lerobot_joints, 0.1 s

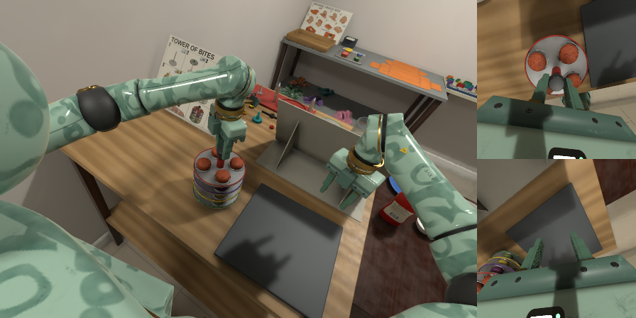R joints 112 59 -94 90 -124 119 21, 525 -376 175, 0 0 -100, -51 -86 0, 52. L joints 96 -6 -66 64 130 -141 -100, 526 -58 188, 0 0 -100, -66 -75 0, 30. Torso joints 276. Base. Camera 98 -188 605, 70 13 -70, 34 -93 16
{"right_j1.pos": 111.7, "right_j2.pos": 59.4, "right_j3.pos": -93.7, "right_j4.pos": 89.6, "right_j5.pos": -124.2, "right_j6.pos": 118.7, "right_j7.pos": 20.7, "right_grip.pos": 47, "left_j1.pos": 96.3, "left_j2.pos": -6.1, "left_j3.pos": -66.3, "left_j4.pos": 64.1, "left_j5.pos": 130.1, "left_j6.pos": -141.4, "left_j7.pos": -99.5, "left_grip.pos": 27, "t1.pos": 275.8, "forward.pos": 0.0, "left.pos": 0.0, "turn_left.pos": 0.0}

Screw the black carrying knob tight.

{"right_j1.pos": 111.7, "right_j2.pos": 59.4, "right_j3.pos": -93.7, "right_j4.pos": 89.6, "right_j5.pos": -124.2, "right_j6.pos": 118.7, "right_j7.pos": 20.7, "right_grip.pos": 47, "left_j1.pos": 96.4, "left_j2.pos": -6.1, "left_j3.pos": -66.3, "left_j4.pos": 64.0, "left_j5.pos": 130.3, "left_j6.pos": -141.5, "left_j7.pos": -99.5, "left_grip.pos": 44, "t1.pos": 275.8, "forward.pos": 0.2, "left.pos": 0.2, "turn_left.pos": 0.0}
